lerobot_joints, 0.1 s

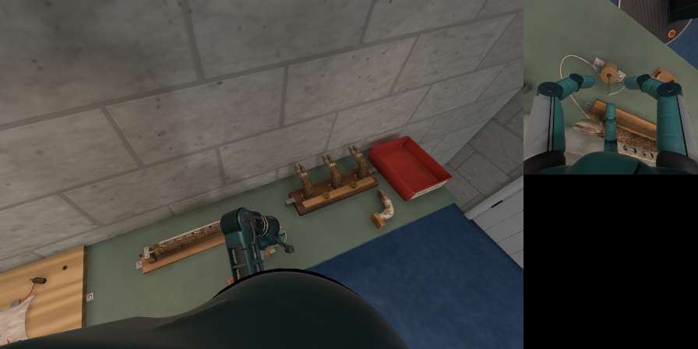R joints -33 -2 111 -41 -100 -107, 365 98 88, 1 0 -100, -64 77 0, 51, tips 0 -36 151, 28 16 149, -29 17 151. Torso joints 794. Base. Head 17 54. Camera 100 22 860, 56 17 -81, 30 -96 0
{"j1.pos": -32.5, "j2.pos": -1.8, "j3.pos": 110.8, "j4.pos": -40.5, "j5.pos": -99.7, "j6.pos": -107.5, "grip.pos": 35, "thumb_x.pos": 0.0, "thumb_y.pos": -36.0, "thumb_z.pos": 150.8, "index_x.pos": 28.0, "index_y.pos": 16.1, "index_z.pos": 149.3, "middle_x.pos": -29.3, "middle_y.pos": 16.9, "middle_z.pos": 150.6, "t1.pos": 794.1, "forward.pos": 0.0, "left.pos": 0.0, "turn_left.pos": 0.0, "pan.pos": 17.2, "tilt.pos": 53.9}

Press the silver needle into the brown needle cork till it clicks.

{"j1.pos": -32.5, "j2.pos": -1.8, "j3.pos": 110.9, "j4.pos": -40.5, "j5.pos": -99.7, "j6.pos": -107.5, "grip.pos": 51, "thumb_x.pos": 0.0, "thumb_y.pos": -45.4, "thumb_z.pos": 151.7, "index_x.pos": 40.1, "index_y.pos": 23.7, "index_z.pos": 152.5, "middle_x.pos": -40.5, "middle_y.pos": 22.7, "middle_z.pos": 152.2, "t1.pos": 794.1, "forward.pos": -0.1, "left.pos": 0.0, "turn_left.pos": 0.0, "pan.pos": 17.2, "tilt.pos": 53.9}
